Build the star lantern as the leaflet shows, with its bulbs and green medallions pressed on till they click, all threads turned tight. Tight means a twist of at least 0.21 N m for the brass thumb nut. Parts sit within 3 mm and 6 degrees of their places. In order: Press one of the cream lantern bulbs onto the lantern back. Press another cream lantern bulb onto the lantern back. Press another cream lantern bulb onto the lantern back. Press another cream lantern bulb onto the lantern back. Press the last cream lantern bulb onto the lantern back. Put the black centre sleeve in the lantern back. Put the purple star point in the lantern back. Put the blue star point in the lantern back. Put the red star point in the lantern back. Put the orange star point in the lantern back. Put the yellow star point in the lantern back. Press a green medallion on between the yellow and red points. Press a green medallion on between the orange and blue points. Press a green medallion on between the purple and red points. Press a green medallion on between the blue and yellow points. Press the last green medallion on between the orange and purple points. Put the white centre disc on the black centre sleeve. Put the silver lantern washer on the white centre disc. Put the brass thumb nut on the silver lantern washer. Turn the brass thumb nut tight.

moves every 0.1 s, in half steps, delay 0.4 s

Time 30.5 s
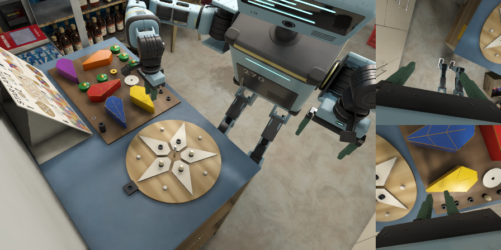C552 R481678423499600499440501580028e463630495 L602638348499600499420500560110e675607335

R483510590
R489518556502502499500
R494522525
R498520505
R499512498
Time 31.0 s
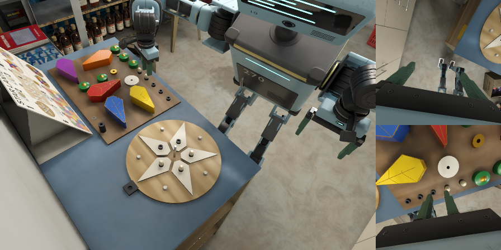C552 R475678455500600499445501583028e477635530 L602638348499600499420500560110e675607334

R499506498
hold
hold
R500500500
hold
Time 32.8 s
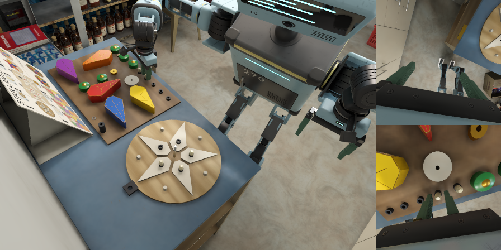C552 R473690460500600500445500584028e482638537 L602638348499600499420500560110e675607335

R500492500
R500476500
R505468491
R513472472
R524480447
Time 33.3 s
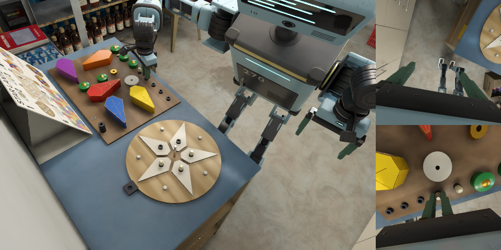C552 R473690460500600500445500584013e482638537 L602638348499600499420500560110e675607335

R532486423
R539490409
R541492403
R543494404e455478391
R543496404e463476389
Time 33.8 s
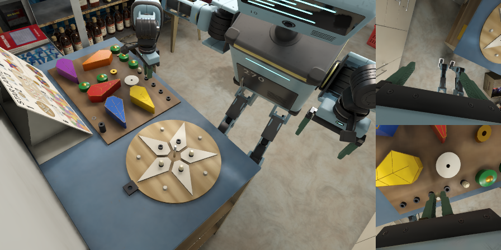C552 R477684452500600500445500584013e478636531 L602638348499600499420500560110e675607335

R543494403e473480387
R541494403e481484385
R541494403e491484387
R543494404e501484389
R544494406
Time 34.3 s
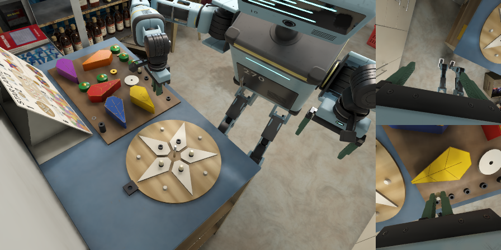C552 R488682427500600500445500584013e465631503 L602638348500600499420500560110e675606335

R543494404498500501500
R542496405
R542496405
R536500417e529490416
R529506435
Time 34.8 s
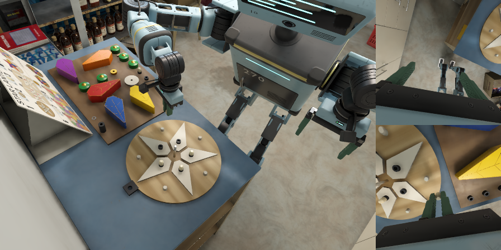C552 R500680401500600500445500584013e464627472 L602638348499600499420500560110e675607335

R519514460
R508522483
R498520496
R498512501
hold
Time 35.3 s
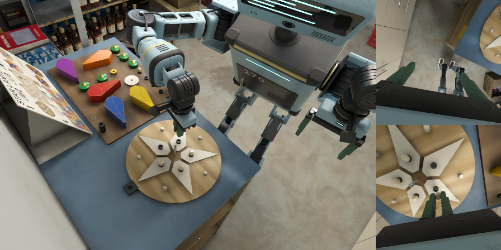C552 R509681380500600500445500584013e471625448 L602638348499600499420500560110e675607334

R500502500
hold
hold
hold
R499504503
R500510504
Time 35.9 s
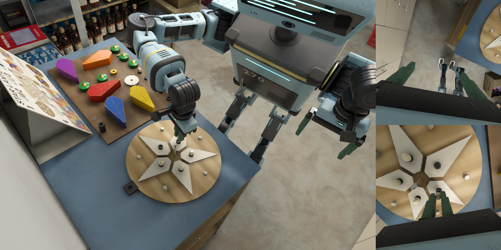C552 R510684379500600499445501584013e471627446 L602638348499600499420500560110e675607335

R500514504
R501514502
R500512500
R500514500
R500516500
R500516500
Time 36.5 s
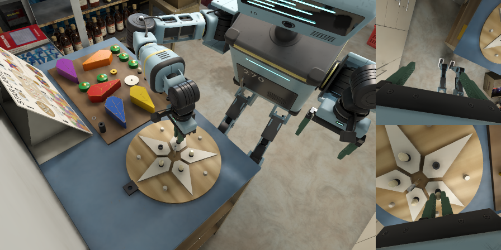C552 R510686380500600499445500584013e471628446 L602638348499600499420500560110e675607335

R500516500
R500520500
hold
hold
R498514501
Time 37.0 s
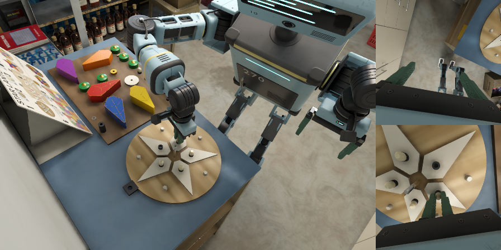C552 R510689380500600499445501584013e471630446 L602638348499600499420500560110e675607335

R498510501
R498506501
R498504501
hold
hold
R500500500
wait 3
R500500500500500500514
hold
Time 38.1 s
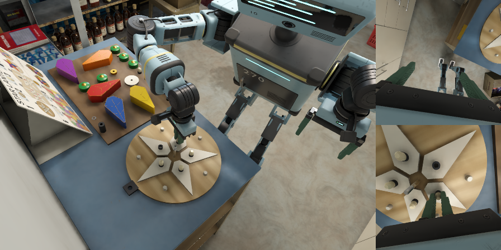C552 R510689379500600499445501584013e471630446 L602638348499600499420500560110e675607335

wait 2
R500494500
R498482501
R497468504
R493460514500504500500
R483460534502510499500
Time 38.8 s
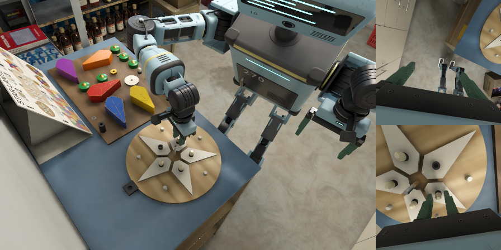C552 R510689379500600499445501584027e471630446 L602638348499600499420500560110e675607335

R468470564502516499500
R455482587500524500500
R449492603500528500500e471498613
R446498611500530500500e478500623
R446498611502532499500
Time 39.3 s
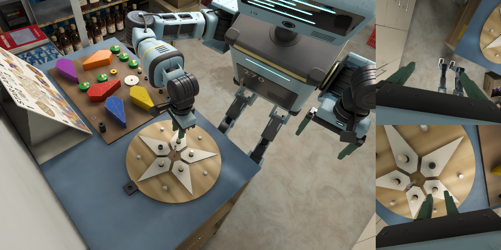C552 R508681383500600500448500585027e470627450 L602638348499600499420500560110e675607335

R446498611502532499500
R445498612503532501500
R443498613503532501500
R443498613502532499500
R445500612500532500500
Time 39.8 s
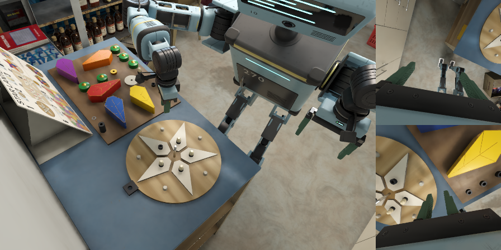C552 R495678410500600499471501596027e463627480 L602638348499600499420500560110e675607335

R445498614500532500500
R446498611502530499500
R447500609502530499500e562524595
R452502600503528501500e559528578 Le497502499
R462508580501522502500
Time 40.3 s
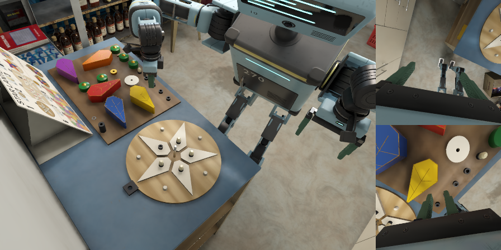C552 R480678440500600499501501600027e469633516 L602638348499600499420500560110e675607335

R474516552500512500500
R488522526502506499500
R496520506
R499514498
R499508498
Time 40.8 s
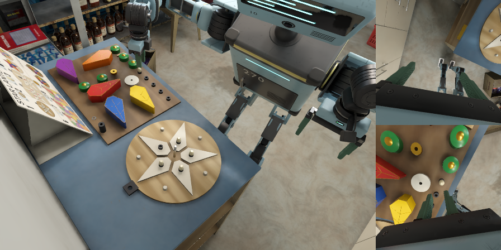C552 R467678466500600499526501596027e485639540 L602638348499600499420500560110e675607334

hold
hold
R501514497
R501530497
R499538498
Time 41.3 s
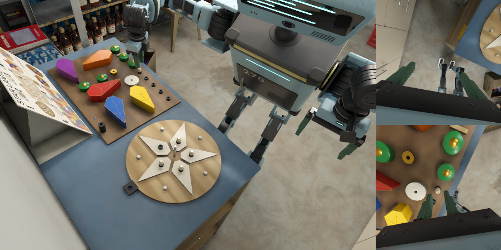C552 R465683469500600500529500596027e487640542 L602638348499600499420500560110e675607334

R497534499
R500522500
hold
hold
hold
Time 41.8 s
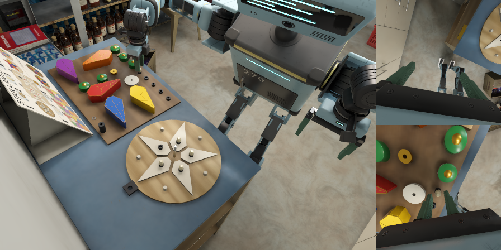C552 R465688469500600500529500596027e487639542 L602638348499600499420500560110e675607334

R500500500501500502472
hold
hold
hold
R500492500
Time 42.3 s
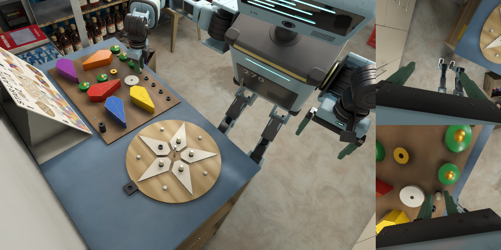C552 R465691469500600500529500596025e488639542 L602638348499600499420500560110e675607334

R500476500
R501460497
R501446493499500498500
R507446472
R517460446
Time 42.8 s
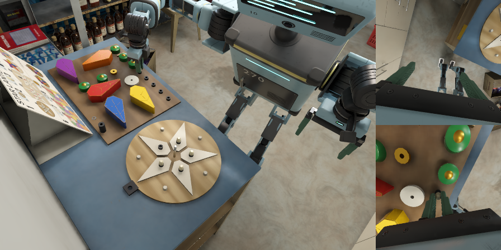C552 R465689469500600500529500596013e488639542 L602638348499600499420500560110e675607334

R524478416
R530492391
R535500377
R538502374e442472381 Le500500500
R538504374e452470374
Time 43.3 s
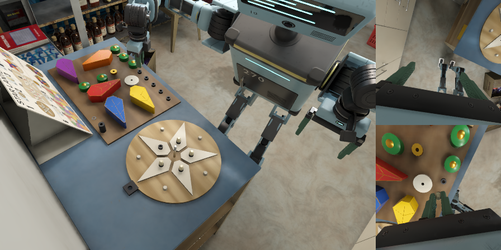C552 R467677461500600500529500596013e482637537 L602638348499600499420500560110e675607334

R537502372e464470371
R538504374498500501500e475480366
R538502374e486486367
R537504372e498486368
R535504373 L500500500
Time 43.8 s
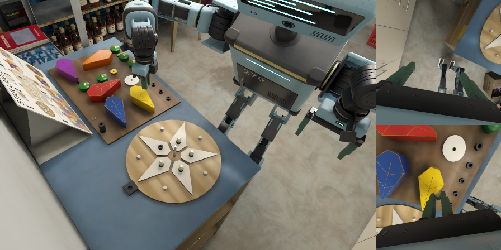C552 R477677429500600501529499596013e466630507 L602638348499600499420500560110e675607334

R536504375
R535504377
R530506391
R522514415
R513520448
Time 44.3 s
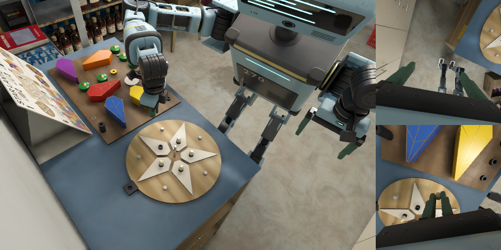C552 R488678395500600501529499596013e464626471 L602638348499600499420500560110e675607334

R503522479
R498520496
R498512501
R498506501
hold
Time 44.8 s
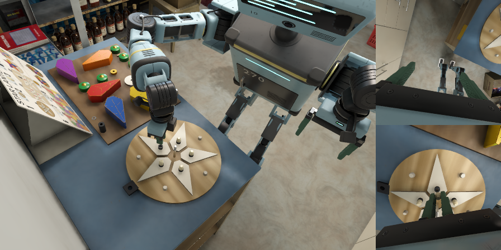C552 R495682373500600500529500596013e471627446 L602638348499600499420500560110e675607334

hold
hold
R499506498
R501510497
R502514499
R500514500e501498497
